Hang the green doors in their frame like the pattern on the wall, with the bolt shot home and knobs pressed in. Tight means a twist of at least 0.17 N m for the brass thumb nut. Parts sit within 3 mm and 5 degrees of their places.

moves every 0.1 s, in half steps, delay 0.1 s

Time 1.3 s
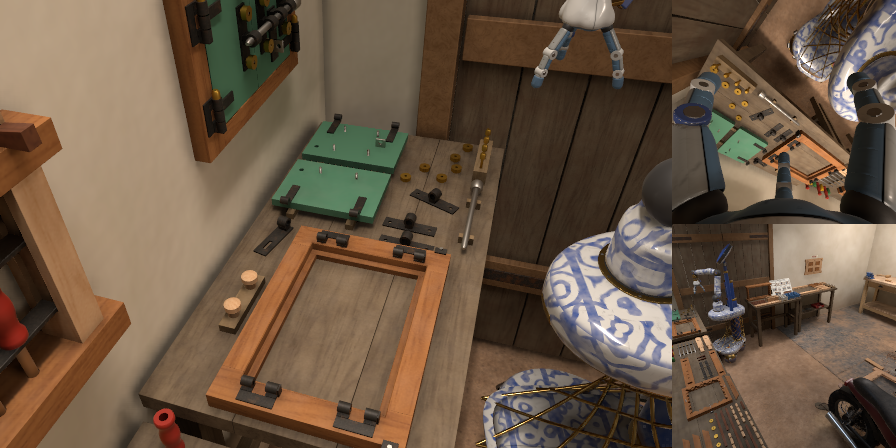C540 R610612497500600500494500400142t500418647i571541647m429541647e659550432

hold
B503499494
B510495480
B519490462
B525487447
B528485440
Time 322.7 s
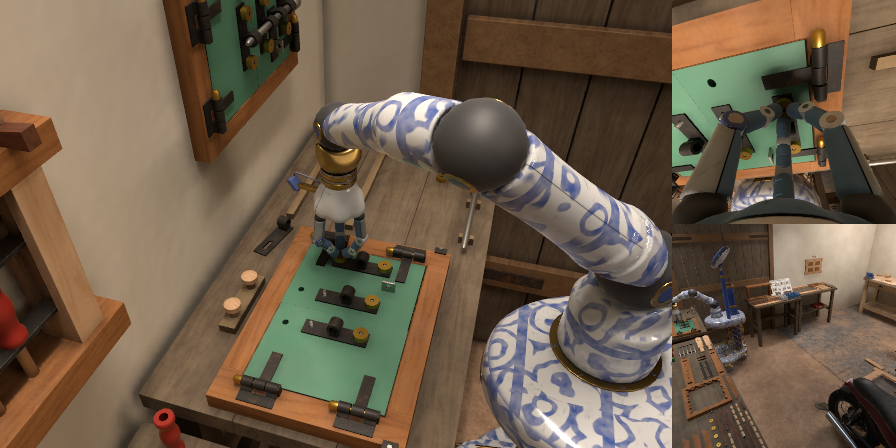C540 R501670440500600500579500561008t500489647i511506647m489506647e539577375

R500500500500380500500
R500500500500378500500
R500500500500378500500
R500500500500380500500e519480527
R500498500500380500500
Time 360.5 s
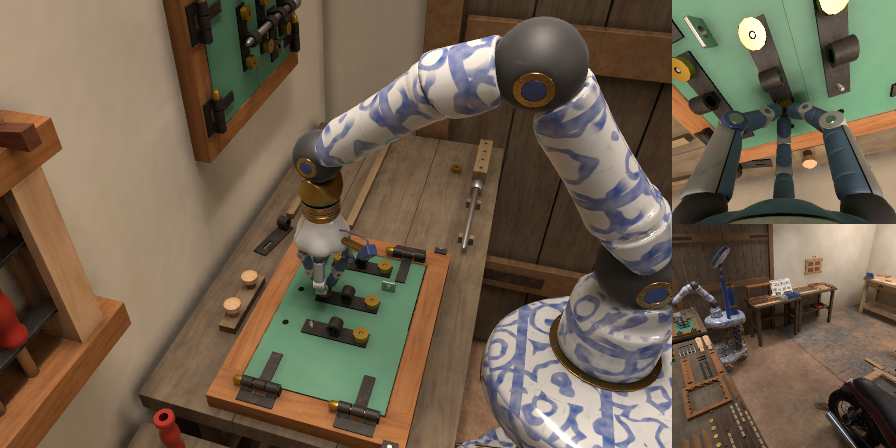C540 R494670419500600500412500452008t500489647i510506647m490506647e555562390

R500500500498380499500
R500500500500378500500
R500500500499380502500
R500500500497380500500
R500498500498380499500
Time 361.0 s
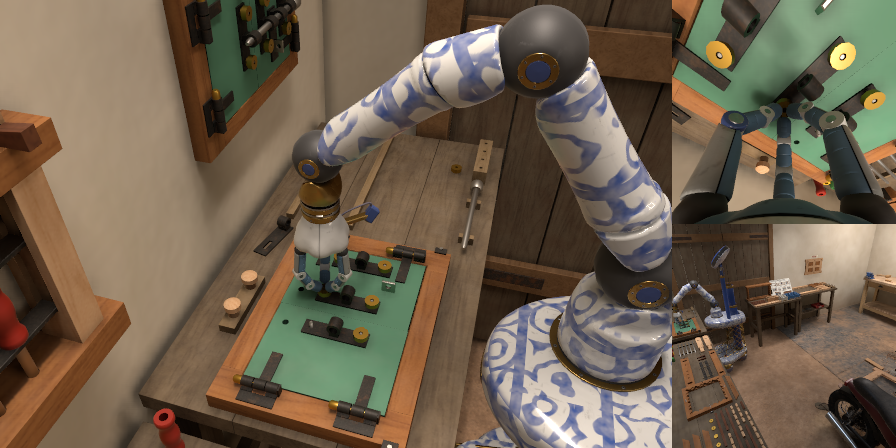C540 R494670419500600500504500400008t500489647i510506647m490506647e557561396

R500498500500378500500
R500500500499386502500e507500517
R500500500499428502500
R501500498500474500500
hold
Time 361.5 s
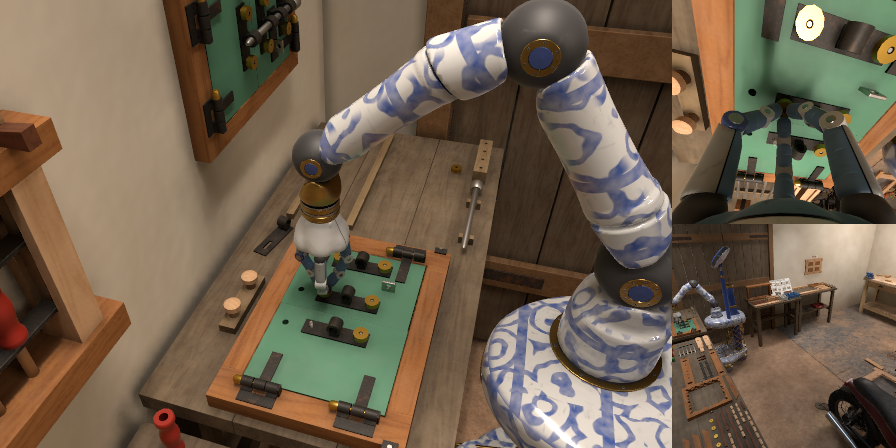C540 R494670419500600500585500447008t500489647i510506647m490506647e559561402

hold
R500508500
R500516500500508500500
R500512500500550500500
R499510502500594500500
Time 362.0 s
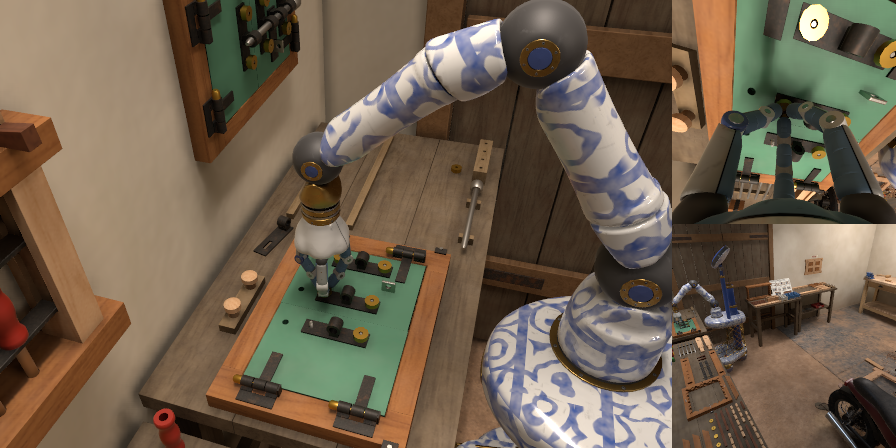C540 R494671419500600500585500447007t500489647i510506646m490506646e558561402

R499510502500618500500
R500510503501624498500
R502510501501624498500
R502510501501622498500
R502510501501624498500e485506468
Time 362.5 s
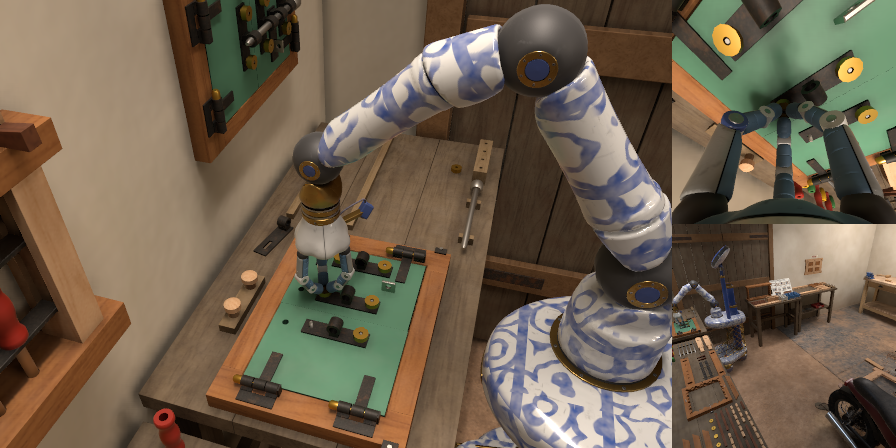C540 R494671419500600500502500400007t500488647i511505646m490506646e556561396

R502510501501624498500i499501501m500500501e483508467
R502510501501624498500e485508468
R502510501501622498500
R502510501501622498500i499501501
R502510501501624498500
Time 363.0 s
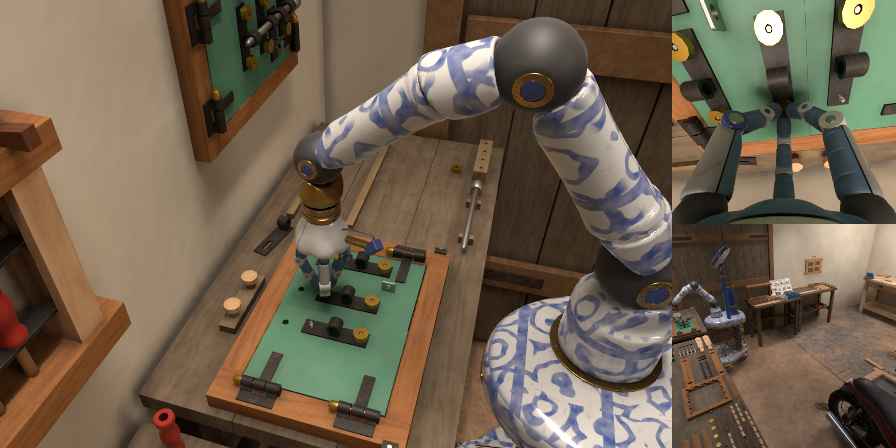C540 R494671419500600500411500454007t500488647i510505646m490506646e554562389

R502510501501624498500
R502512501501624498500
R502512501501622498500e480516465
R502510501501622498500e480518462
R502510501501624498500i499502501e482520463
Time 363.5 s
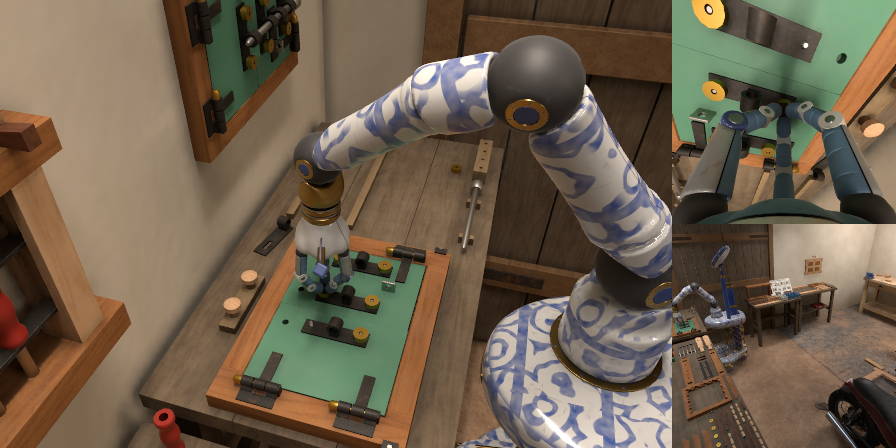C540 R494671419500600500427500568007t500488647i510505647m490505647e550565379

R502510501500624500500t500501499e480520465
R500510500500624500500
R500510500501624498500
R500510500501622498500m501501501
R500510500500622500500i500503501
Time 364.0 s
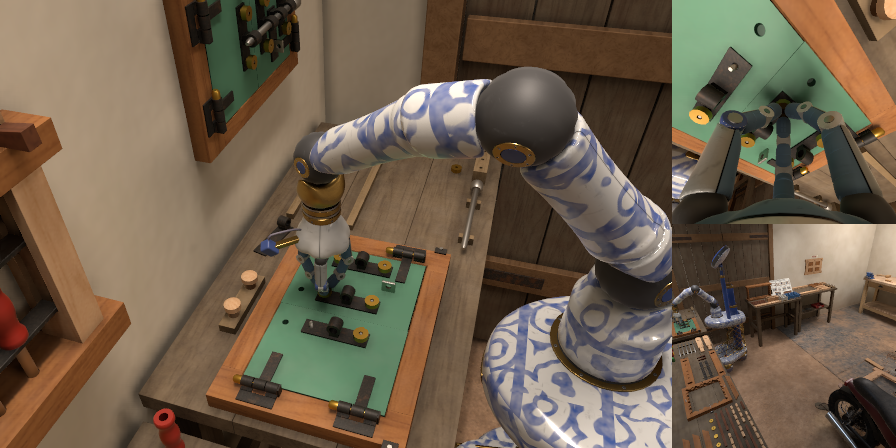C540 R494671419500600500529500596007t500488647i509505647m490505647e546570370

R502510501500624500500e479534460
R499510502500624500500
R497510500503622500500i501504501
R499510502503614500500i501504501m499501501
R499502502502574501500
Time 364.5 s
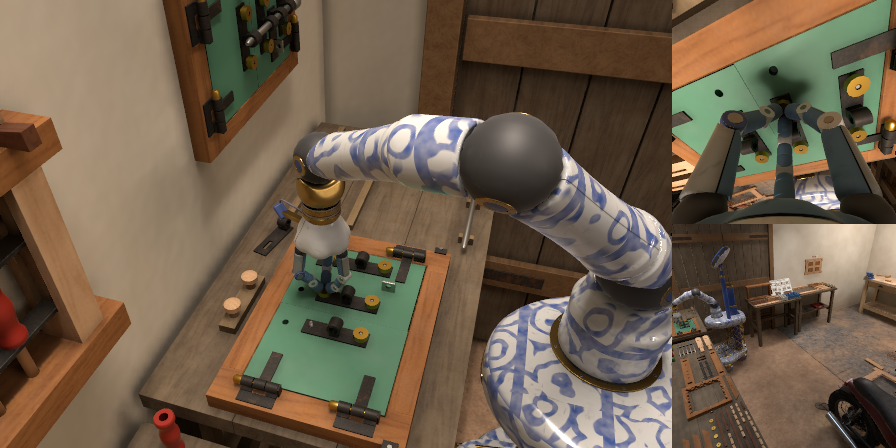C540 R495671419500600500596500527005t500489646i509505647m491506647e543576362

R499494502500522500500i502503501m498500501
R499494502500458500500
R500496500500406500500i501498500m499499500
R500498500500384500500m500499499e516470530
R500500500500380500500i500498499
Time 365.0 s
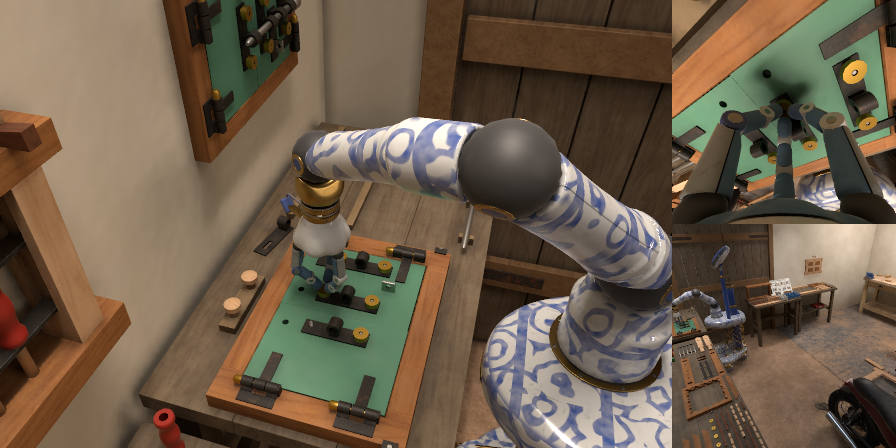C540 R494670419500600500596499529008t500489646i510508647m490506647e544575363

R500500500498378499500
R502500501498378499500e515476534
R500500500497380500500
R501500498497380500500
R500498500500378500500
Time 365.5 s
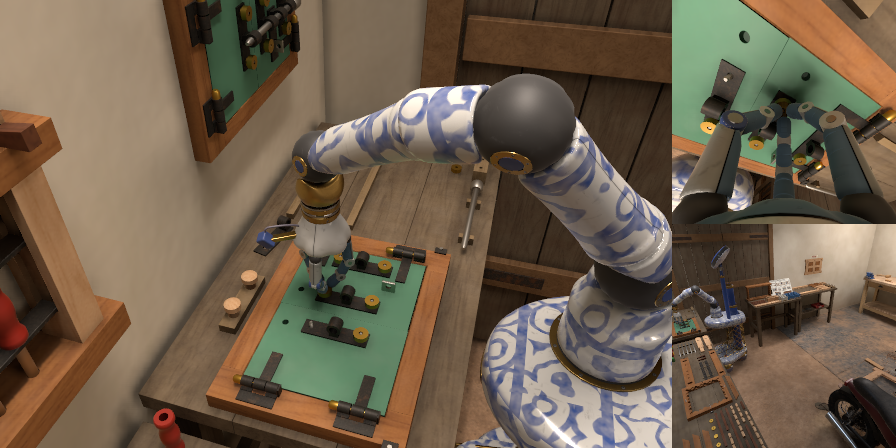C540 R494671419501600500516500599007t500489646i510506646m490506646e548568372

R500498500500378500500
R500500500498380499500e512488529
R500500500497380500500
R500500500497378500500
R500500500500378500500
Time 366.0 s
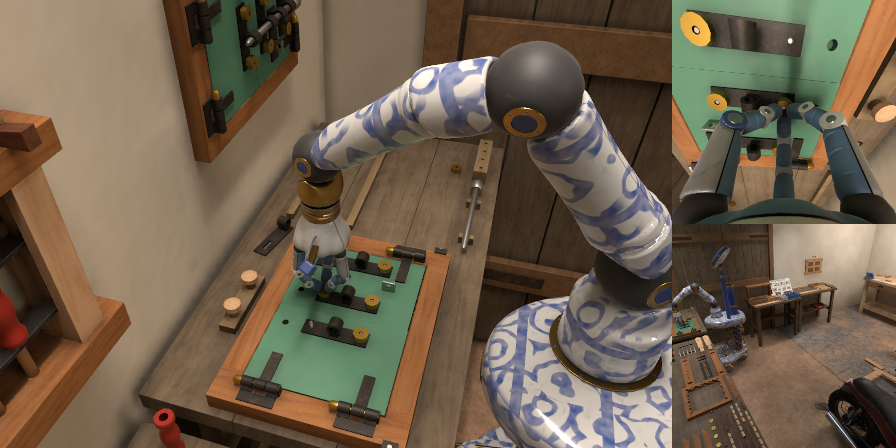C540 R494670419500600500419500558007t500489646i510506646m490506646e552564381

R500500500500380500500
R500500500498380499500e509494523
R500500500498380499500
R500500500500378500500
R500498500499378502500
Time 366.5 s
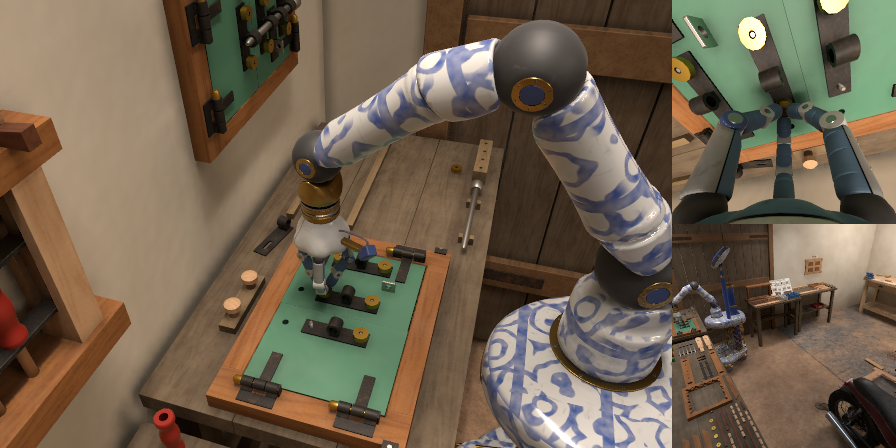C540 R494670419501600500412501453007t500489646i510506646m490506646e554562389

R500500500498380499500
R500500500498380499500
R500500500500380500500e507498519
R500500500499378502500
R501500498499378502500
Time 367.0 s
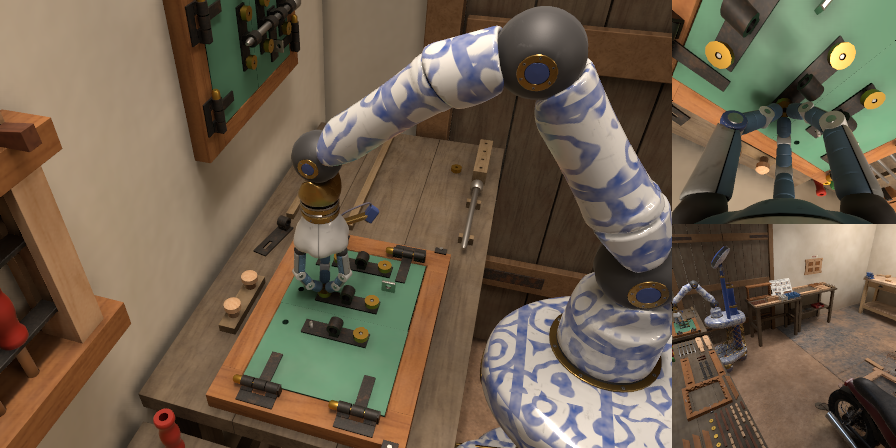C540 R494670419500600500504500400007t500489646i510506646m490506646e557561396

R502500501500380500500
R502498501500388500500
R500498500498428499500
R500500500
R498500499500496500500
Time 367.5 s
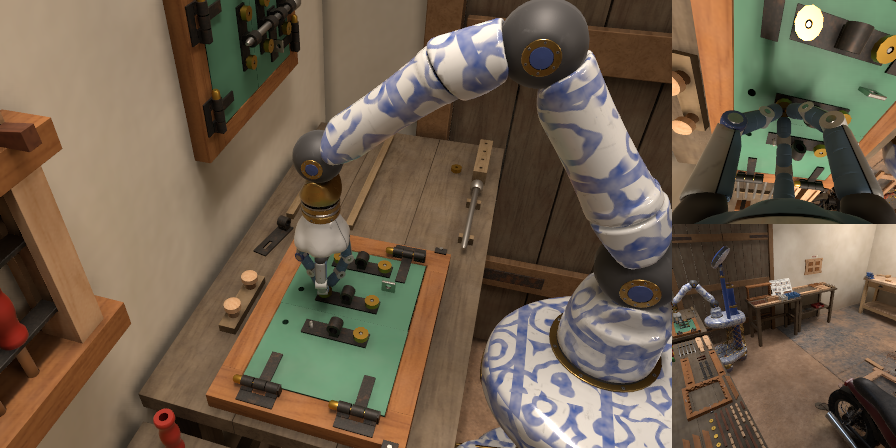C540 R495670419501600500585500447007t500489646i510506646m490506646e559561402

hold
R500502500
R500508500
R500514500500508500500
R502512501500550500500e489502485
